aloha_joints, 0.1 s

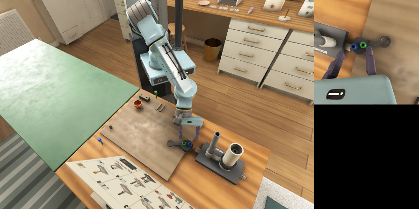R joints 31 45 35 106 -117 40 -80, 672 -109 68, 59 -30 -75, -46 -89 -1, 56. Torso joints 476. Camera 978 -270 701, -62 14 -77, 31 95 -8
[0.533, 0.777, 0.617, 1.854, -2.038, 0.697, -1.394, 0.78, 0.476]

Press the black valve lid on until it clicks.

[0.528, 0.831, 0.615, 1.810, -2.065, 0.714, -1.396, 0.78, 0.476]
